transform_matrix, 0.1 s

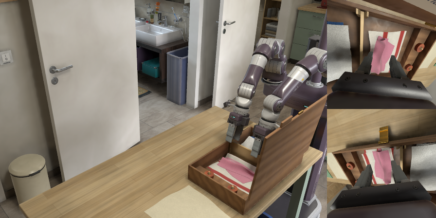R 617 -55 131, 28 0 -96, -96 0 -28, 54. L 617 77 119, 29 0 -96, 96 0 29, 48. Base. Camera 1703 632 953, -61 -64 -47, -73 69 0
right matrix: 0.005 -0.959 0.285 0.617 -1.000 -0.004 0.004 -0.055 -0.003 -0.285 -0.959 0.131; gripper: 0.054
left matrix: 0.003 0.957 0.290 0.617 1.000 -0.004 0.001 0.077 0.002 0.290 -0.957 0.119; gripper: 0.048
base: 0.000 0.000 0.000

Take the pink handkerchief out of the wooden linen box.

right matrix: -0.003 -0.954 0.301 0.634 -1.000 0.003 0.000 -0.057 0.000 -0.301 -0.954 0.128; gripper: 0.057
left matrix: 0.002 0.954 0.300 0.634 1.000 -0.002 0.000 0.078 0.000 0.300 -0.954 0.114
